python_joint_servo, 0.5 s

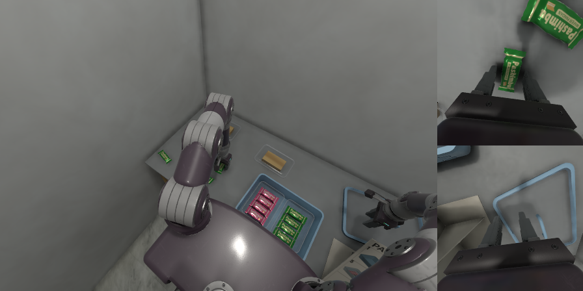R joints 23 59 23 65 -1 33 71, 502 -373 134, 0 -1 -100, 100 -5 0, 38. L joints 20 72 17 88 40 1 -52, 404 309 18, 3 -1 -100, -14 99 -1, 56. Torso joints 820. Base. Camera 2 42 934, 45 33 -83, 58 -81 0
right.servo_j([0.394, 1.024, 0.398, 1.135, -0.013, 0.579, 1.235])
right.gripper.move(0.038)
left.servo_j([0.347, 1.252, 0.302, 1.542, 0.694, 0.025, -0.900])
left.gripper.move(0.056)
torso.move(0.820)
base.move(0.000, 0.000, 0.000)

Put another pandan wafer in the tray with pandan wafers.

left.servo_j([0.345, 1.266, 0.277, 1.554, 0.684, 0.025, -0.898])
left.gripper.move(0.037)
